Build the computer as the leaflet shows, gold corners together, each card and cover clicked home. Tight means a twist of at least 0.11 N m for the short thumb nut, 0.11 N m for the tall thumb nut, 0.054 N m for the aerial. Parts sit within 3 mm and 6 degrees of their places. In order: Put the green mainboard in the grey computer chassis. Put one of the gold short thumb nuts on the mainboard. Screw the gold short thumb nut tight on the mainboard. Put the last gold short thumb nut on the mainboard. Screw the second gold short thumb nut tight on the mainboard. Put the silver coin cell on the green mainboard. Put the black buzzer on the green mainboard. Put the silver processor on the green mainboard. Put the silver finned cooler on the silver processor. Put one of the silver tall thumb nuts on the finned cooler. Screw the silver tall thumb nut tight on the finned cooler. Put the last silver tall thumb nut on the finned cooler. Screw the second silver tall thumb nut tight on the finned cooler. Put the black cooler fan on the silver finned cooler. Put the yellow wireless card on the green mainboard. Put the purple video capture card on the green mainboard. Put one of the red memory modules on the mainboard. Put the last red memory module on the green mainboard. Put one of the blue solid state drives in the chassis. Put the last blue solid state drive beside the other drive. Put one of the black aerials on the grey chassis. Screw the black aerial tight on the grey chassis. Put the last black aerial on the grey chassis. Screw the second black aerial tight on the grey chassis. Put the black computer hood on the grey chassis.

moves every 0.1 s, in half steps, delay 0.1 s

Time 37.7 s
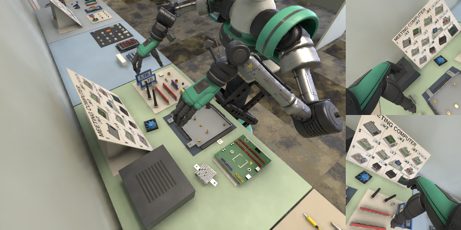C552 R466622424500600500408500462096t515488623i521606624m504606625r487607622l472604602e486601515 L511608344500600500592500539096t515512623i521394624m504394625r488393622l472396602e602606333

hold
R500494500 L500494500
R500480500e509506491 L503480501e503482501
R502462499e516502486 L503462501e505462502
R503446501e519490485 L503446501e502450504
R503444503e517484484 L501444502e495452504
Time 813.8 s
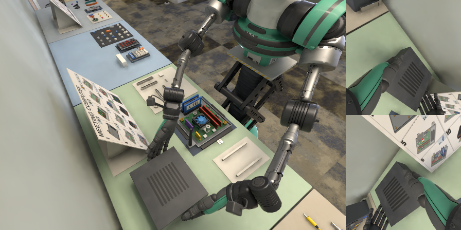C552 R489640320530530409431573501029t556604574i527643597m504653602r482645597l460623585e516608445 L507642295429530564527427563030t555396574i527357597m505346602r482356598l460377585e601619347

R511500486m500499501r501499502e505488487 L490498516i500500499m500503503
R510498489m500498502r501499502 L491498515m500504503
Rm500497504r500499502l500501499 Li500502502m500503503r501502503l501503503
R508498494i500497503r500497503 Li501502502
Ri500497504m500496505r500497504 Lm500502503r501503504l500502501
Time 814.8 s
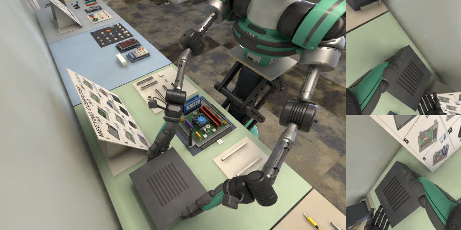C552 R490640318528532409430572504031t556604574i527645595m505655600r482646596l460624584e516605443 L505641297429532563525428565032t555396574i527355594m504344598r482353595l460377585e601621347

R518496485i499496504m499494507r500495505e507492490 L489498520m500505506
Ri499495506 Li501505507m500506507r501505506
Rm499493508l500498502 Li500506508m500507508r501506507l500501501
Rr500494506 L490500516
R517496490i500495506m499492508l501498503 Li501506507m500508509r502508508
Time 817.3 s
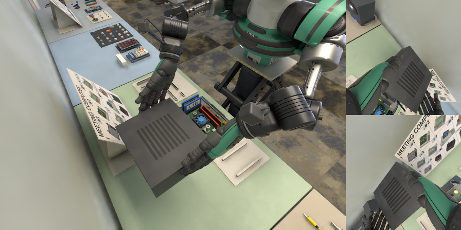C552 R490587336526534410430571507029t556604574i527643597m504653602r482645597l460623585e499583456 L505588315427534560522429567029t555396574i527357597m505346602r483356598l460378586e597611343

R518488569 L491490601i499508508
R518492569i500494507r501494506 L491496601m499511510r501506507l499499498
R517494567m500491510r501495505 L491498601
R518494569m500490510r501494506e485518573 L491498601i500508509
R518496569m500490510r501493507e488516576 L492498603r501506506l500499499
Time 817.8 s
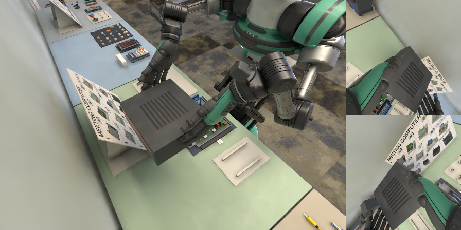C552 R490585357526534409430571507030t556604574i527644597m505654601r483645597l460623585e493587473 L505586336427534560522429567029t555396574i527357597m504347601r482355598l460378586e596617347

R518496569i500494506m500491509e492516574 L492500603509510505500i500508508m499511511e494524525
R518496569 L492498603i500508508e505516511
R518496569i500494506 L493498600l500499498e504514509
R517496567m500491510 L493498600510510507500e495516518
R516496563 L493500596
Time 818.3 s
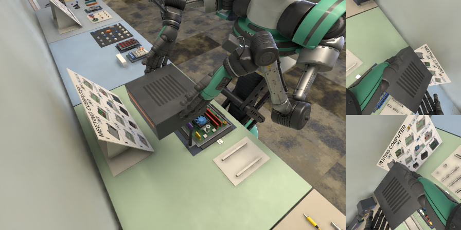C552 R491585378526534409430571507029t556604574i527643597m504654602r482645597l460623585e491588493 L505586357427534560522429567030t555396574i527356597m504346601r482355597l460377585e596620350

R514496551 L493498585l500499499
R516498535m500491509r501493508 L492498570
R517498512m500490510 L493498547
Ll499498497
R518496485491492495500m500491509 Lm500512512
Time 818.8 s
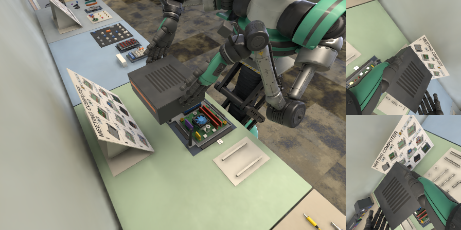C552 R491585390526534410430571507030t556604574i527644597m504654602r482645597l460623585e492589508 L505587369427534560522429567030t555396574i527356597m504346601r482355597l460377585e594622353

hold
R516496486m500490510l500498503 Lr502507507l500499498
Rm500490510
Rl500497503
Rl500498502 Lm499512513l500499498 B498499498
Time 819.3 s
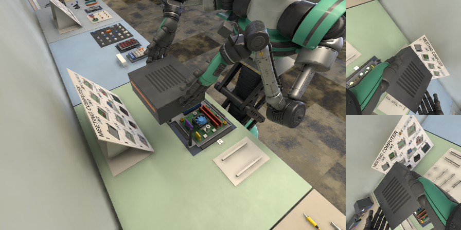C552 R491585390526534410430571507030t556604574i527644596m504654601r482645597l460623585e492588508 L505587369428534560522429566030t555396574i527356597m505346601r483355597l460377586e594622353

B497498497
Rl500498502 Lm499513513l500499499 B496497496
Ri500493507 Li499508509m499514514 B495496495
Lm499515514r501506507 B494495493
Rm500490510 Lm499514513l499498497 B493495493
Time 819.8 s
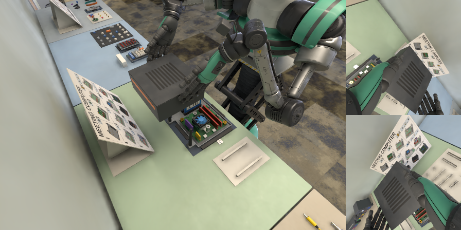C552 R491585394525534409430571508029t556604574i527643597m504654602r482645597l460623585e494588511 L505587373428534561523429566030t555396574i527356597m505346602r483355597l460377585e593622355

Rl501498502 Li499510509 B492495492
Rr501493507 Li499510510m499513512 B492494492
Li499509509r501506506l500499498 B492493491
Rm500489510r501492507 Li499508507 B491493491
Rl500498503 Li499508507 B491494491
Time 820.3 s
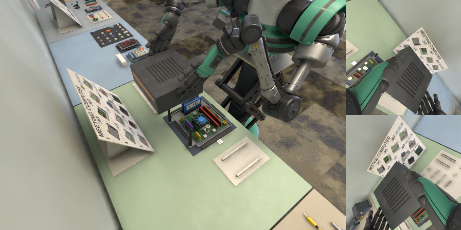C552 R491585402522534409430571510029t556604574i527643597m504654602r482645597l460623585e497588519 L504587380430534563525429565029t555396574i527357597m504347602r482355598l460377585e592622360

Ri500494507 Ll500499498 B492494491
Rm501489511r501491508 B492494492
Rm501490511l501498502 Ll500499498 B492495492
Ll500499499 B493495493
Rr501493508 Li500508508 B494495493
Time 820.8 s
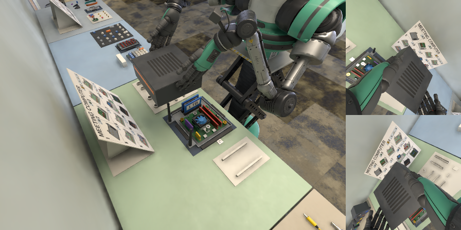C552 R491585411519534408431571512029t556604574i527643597m504653602r482644597l460623586e501588527 L504587388432534565527429565029t555396574i526357597m504346602r482355598l461378586e591622365

Ll499499498 B495496495
Rm501490510 Li500508509 B496497496
Ri500494506r501492509 Ll500500499 B497498497
Li500509509m500513512 B498499498
Rr501492508l500498502 Li500509509
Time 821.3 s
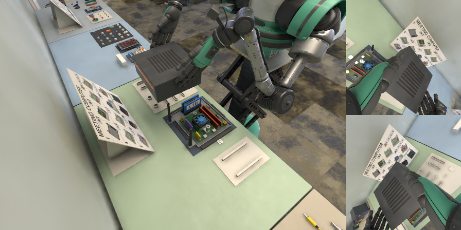C552 R491585415518534408431571513029t556604574i527643597m504654602r482645597l460623585e504588532 L504587393433534566528429564029t555396574i527357597m504346602r482355598l460378587e591622368

Ll500499497 B499499499
B498498498
Ll499498496 B497498497
Li500508508r501505505l499498496 B496497496
Rm501490509 Ll499498496 B495496495
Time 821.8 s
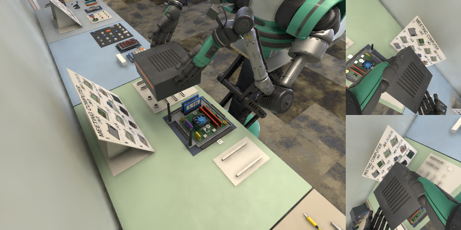C552 R491585417517534408431571514029t556604574i527643597m504654602r482645597l460623585e505588533 L504587394434534567528429564029t555396574i527357597m504347602r482356598l460378587e591622369

Ll499499496 B493495494
Ll499498495 B493495493
Rm501489510r502493508 Li499508508l500499498 B492495492
Rm501489511l500499502 Ll500500501 B492494491
Rm501490510 B491494491
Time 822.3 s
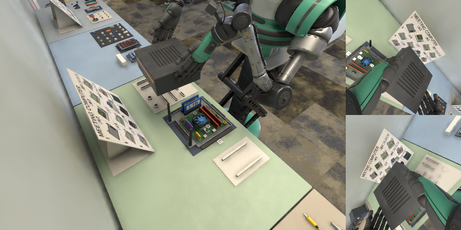C552 R492585424515534407431571516029t556604574i527643597m504653602r482645597l460623585e508588539 L504587401435534568530429563029t555396574i527357597m504347602r482355597l460376583e590622374

B492494491
Rm500488511r501493508 B491494491
B491493491
Rm500488512r501494507l501495504 B492494492
Rm500487512r501492508l501498501 Lm499513513 B493495492
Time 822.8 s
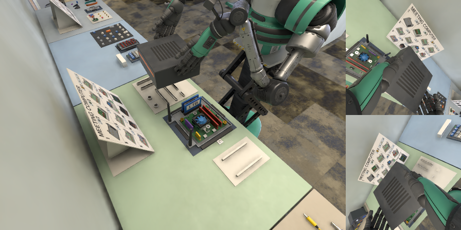C552 R494585432512534407432571518029t556604574i527644597m504653601r482645597l460623585e513588548 L504587409438534571532429562029t555396574i527357597m504346601r482355597l460377585e590622379

Rr501493507l501497502 Li500508508r501505506 B493495493
Rm501488512l500499501 B494495493
Ri501494506m501488512l500498502 B495496495
Rr502493507 B496497496
Rm501489512 B497498497
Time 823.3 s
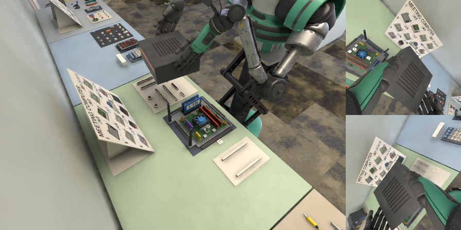C552 R494585439509534407432571519029t556604574i527643597m504653602r482645597l460622585e517588554 L505587416439534572533429562030t555396574i527356596m504346601r482355597l460377585e589622383

Lm500514514 B498499498
hold
Rm500489511 B498499498
Ri500495506m500490510r501493507 Lm500514513 B497497496
Lm499513513 B494496494
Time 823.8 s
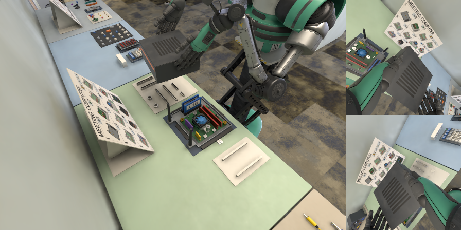C552 R495586440509534407433571520029t556604574i527643597m505653602r483645598l460622585e518588556 L505587417440534573534428561030t555396574i527356596m504346601r482355597l460377585e589622385

Lm499514513 B493495493
B492494492
Ri500495505m501490510l500499502 B493494493
Li499509509m500515514 B494496494
Rm501490509l500498503 B496497495
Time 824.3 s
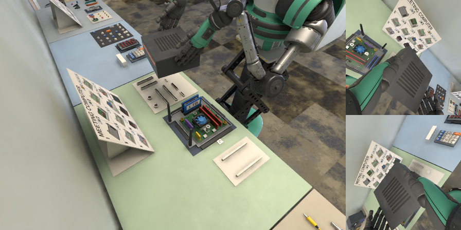C552 R496585448506534406433571521030t556604574i527644597m504654602r482645597l460623585e522588562 L506586424442534574535429560030t555396574i527356597m504346601r482355597l460377585e589622389

Ri500494506r501492508l500499502
Rm500488510
Rm500488511
Rm500487512l501496504 Li499508509m499515514
Rl501496504 Lr501505505
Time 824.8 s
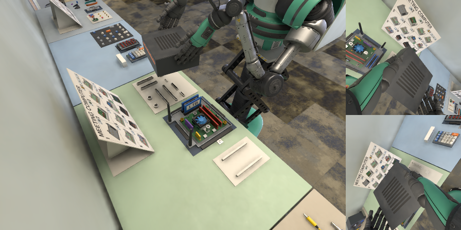C552 R496585449506534406433571522029t556604574i527643597m504653601r482645597l460623585e524588564 L506587425442534574536429560030t555396574i527357597m505346602r482355597l460377585e589622391

Rr501492508l501497503
Rr501492508l500499500 Lr501506505
Rm501487512l501500500 Li499509509r501506506
Rl500501500
Rl500499501
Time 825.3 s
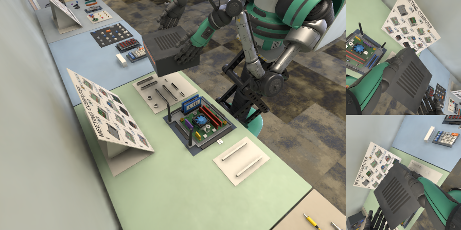C552 R496585449506534406433571522029t556604574i527643597m504653602r482645597l460623585e523588564 L506587425442534574536429560030t555396574i527357597m504346602r482355597l460377585e589622390

Rl500499501 Li500508508r501507507
R511502482488494497500m501487513 L494504520511512504500i500507507
R513516481488502497500r502492509 L488520517511520504500
R515534480490510498500m501487513 L482536515511530504500i500508508
R516546477490516498500m501489512 L477546513511534504500r501507507
